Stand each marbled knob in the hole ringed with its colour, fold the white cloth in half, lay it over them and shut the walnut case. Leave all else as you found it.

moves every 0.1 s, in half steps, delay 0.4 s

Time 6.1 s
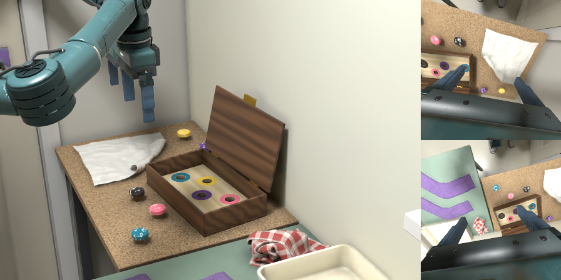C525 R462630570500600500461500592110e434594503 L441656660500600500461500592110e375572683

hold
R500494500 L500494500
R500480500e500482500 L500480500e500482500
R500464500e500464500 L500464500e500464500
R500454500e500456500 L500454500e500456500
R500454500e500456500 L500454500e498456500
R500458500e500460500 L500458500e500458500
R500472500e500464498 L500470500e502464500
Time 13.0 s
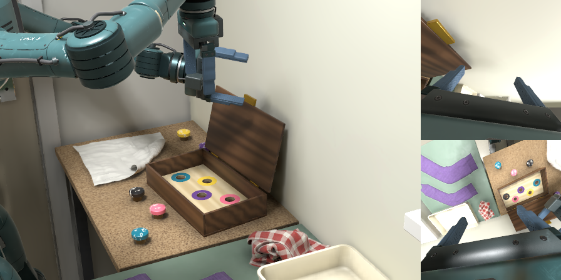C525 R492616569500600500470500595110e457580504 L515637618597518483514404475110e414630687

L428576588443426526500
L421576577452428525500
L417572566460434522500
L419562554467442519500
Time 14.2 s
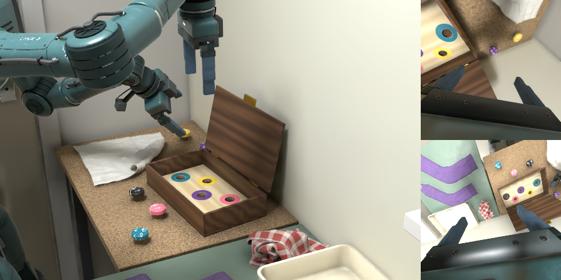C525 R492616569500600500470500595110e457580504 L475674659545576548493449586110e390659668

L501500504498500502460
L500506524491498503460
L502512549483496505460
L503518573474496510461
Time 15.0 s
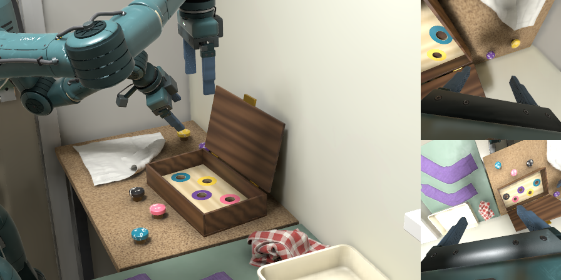C525 R492616569500600500470500595110e457580504 L474677669539583540492460591079e388659672

L503526596468494511500
L503544582472494510500
L504562563478494509500
L502564537489498504500
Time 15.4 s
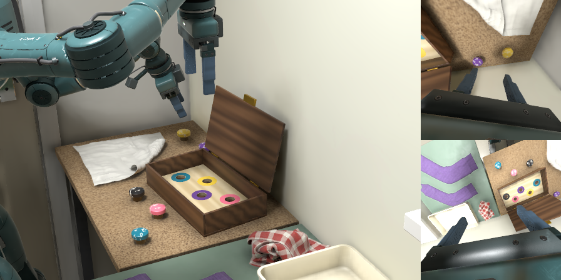C525 R492616569500600500470500595110e457580504 L475682690528594518489484598058e389656680

L500554512498500502500
L498532502
hold
hold
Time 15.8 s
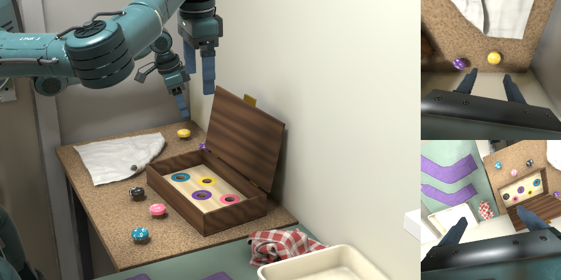C525 R492616569501600500470500595110e457580504 L475692704522597503486500599058e391652685

hold
L500516498
L500530498
L500538498
L500540498
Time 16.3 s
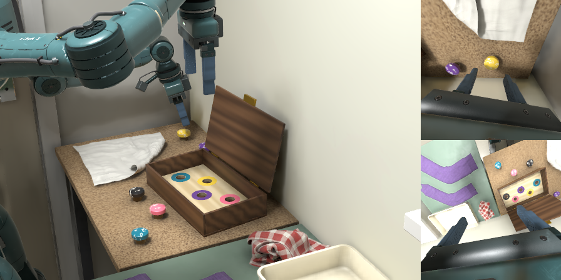C525 R492616569500600500470500595110e457580504 L475698704522598503486500599058e391652685

L500538498
L500530498500500498500
L500516498
hold
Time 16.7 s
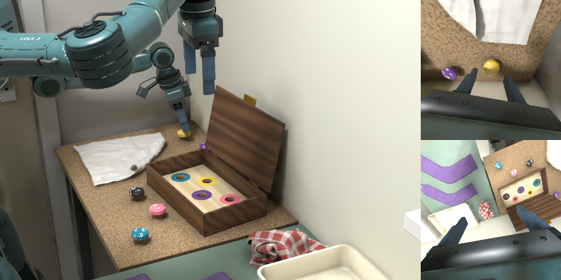C525 R492616569500600500470500595110e457580504 L475704704522598503486500599058e391653683

hold
L498500500500500500466
hold
hold
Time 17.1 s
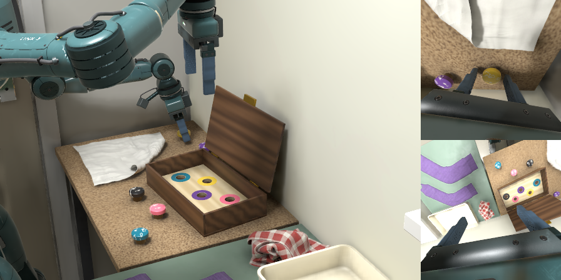C525 R492616569500600500470500595110e457580504 L475710704523597503486500599058e390654682

hold
hold
hold
hold
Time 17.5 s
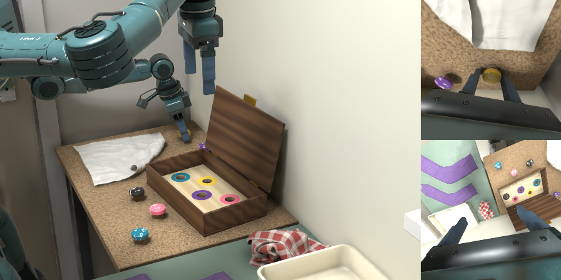C525 R492616569500600500470500595110e457580504 L475710703523597503486500599041e390654682

hold
L500474500
L500446500
L501420496
L502408488
L508424459498498502500
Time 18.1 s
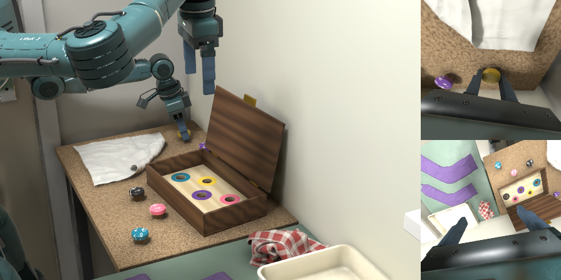C525 R492616569500600500470500595110e457580504 L475708703523597503486500599036e390654683

L515452428498496502500
L523478406500496500500
L524494400500496500500
L524500397500496500500
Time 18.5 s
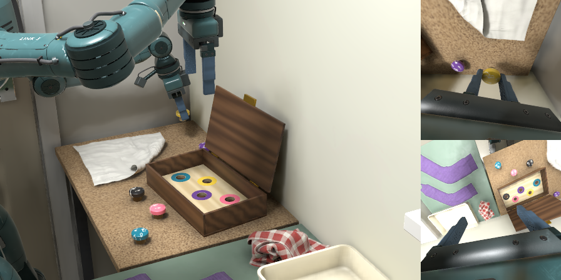C525 R492616569500600500470500595110e457580504 L476691702523597503486500599036e391653684

L524500397500496500500
L524502397498496500500
L524502397498496500500
L524502397
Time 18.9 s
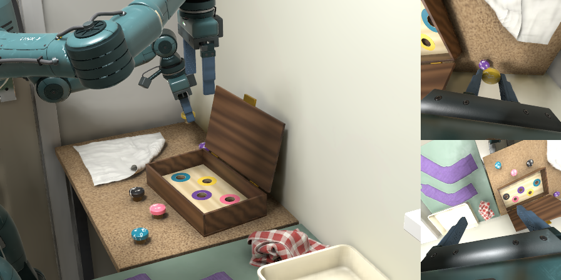C525 R492616569500600500470500595110e457580504 L481687678522597504482500598036e397654673

L524502398498496500500
L523510404
L522520414500498500500
L513540441500498500500
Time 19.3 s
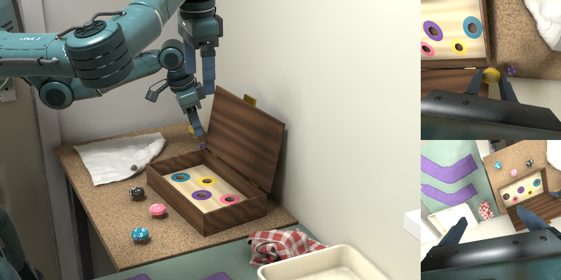C525 R492616569500600500470500595110e457580504 L487687655522597505480500598036e403652661

L507556471
L501560492
L500550498
L500528500
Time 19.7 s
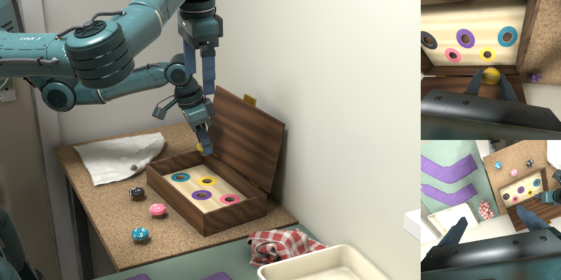C525 R492616569500600500470500595110e457580504 L491690638522597505477500597036e407650652

L500508500
hold
hold
L500502500
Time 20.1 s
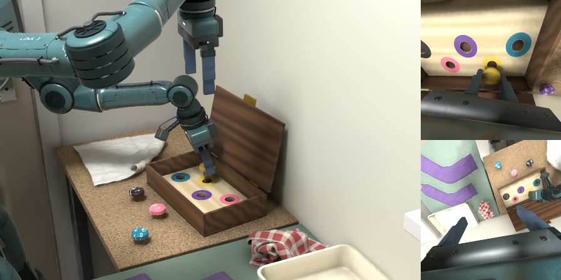C525 R492616569500600500470500595110e457580504 L492702636522597505477500597036e406650649

L500506500
L500510500
L500512500
L500512500
L500510500
L500510500
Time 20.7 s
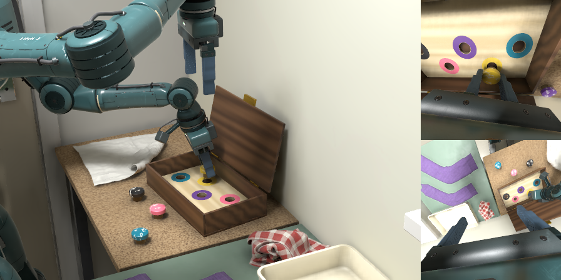C525 R492616569500600500470500595110e457580504 L492703636522597505477500597036e406650649

L500512500
L500514500
L500500500
hold
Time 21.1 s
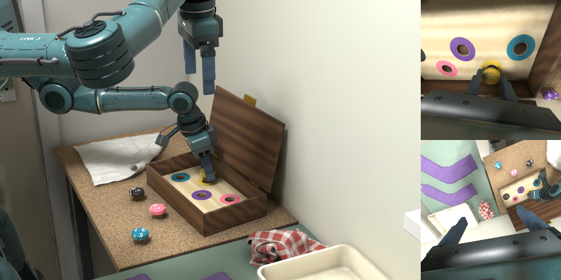C525 R492616569500600500470500595110e457580504 L492706636522597505477500597036e406650649

hold
hold
hold
hold
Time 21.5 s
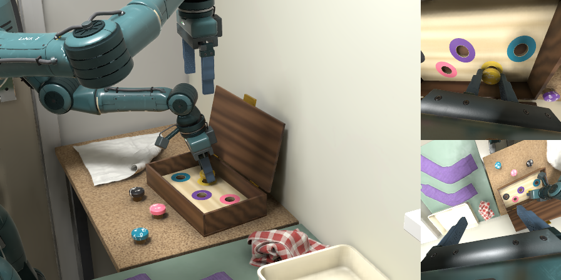C525 R492616569500600500470500595110e457580504 L492706636522597505477500597036e406650649

L500502500
L498506500
L498510500
L500512500
L502510500
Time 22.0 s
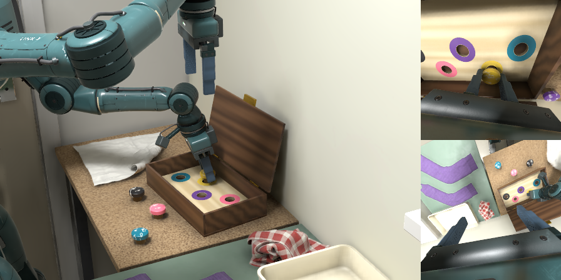C525 R492616569500600500470500595110e457580504 L492706636522597505477500597036e406650649

L500508498
L500512500
hold
L500502500
